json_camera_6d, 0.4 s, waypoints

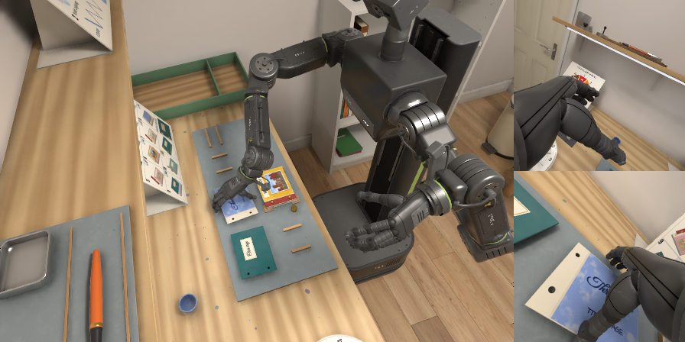R -71 112 1130, 6 64 76, -94 29 -17, 81, tips 13 -28 92, 18 106 94, 3 104 96, -11 104 93, -23 97 79. L 181 79 618, -82 6 57, 40 -67 63, 81, tips 13 10 103, 18 -89 104, 3 -90 105, -11 -90 102, -24 -88 86. Base. Camera 946, -7 -64 -76
{"right": {"position": [-0.071, 0.112, 1.130], "rotation": [0.330, 0.708, -0.624, -0.942, 0.290, -0.169], "gripper": 0.081, "thumb": [0.013, -0.028, 0.092], "index": [0.018, 0.106, 0.094], "middle": [0.003, 0.104, 0.096], "ring": [-0.011, 0.104, 0.093], "little": [-0.023, 0.097, 0.079]}, "left": {"position": [0.181, 0.079, 0.618], "rotation": [-0.418, -0.742, -0.524, 0.396, -0.668, 0.630], "gripper": 0.081, "thumb": [0.013, 0.010, 0.103], "index": [0.018, -0.089, 0.104], "middle": [0.003, -0.090, 0.105], "ring": [-0.011, -0.090, 0.102], "little": [-0.024, -0.088, 0.086]}, "base": [0.000, 0.000, 0.000]}

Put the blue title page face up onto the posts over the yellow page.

{"right": {"position": [-0.068, 0.110, 1.131], "rotation": [0.356, 0.700, -0.619, -0.932, 0.310, -0.186], "gripper": 0.081, "thumb": [0.013, -0.026, 0.094], "index": [0.018, 0.104, 0.095], "middle": [0.003, 0.104, 0.096], "ring": [-0.011, 0.104, 0.093], "little": [-0.024, 0.100, 0.076]}, "left": {"position": [0.181, 0.080, 0.618], "rotation": [-0.417, -0.741, -0.526, 0.396, -0.669, 0.629], "gripper": 0.081, "thumb": [0.013, 0.010, 0.103], "index": [0.018, -0.089, 0.104], "middle": [0.003, -0.089, 0.105], "ring": [-0.011, -0.090, 0.102], "little": [-0.024, -0.088, 0.086]}, "base": [0.000, 0.000, 0.000]}
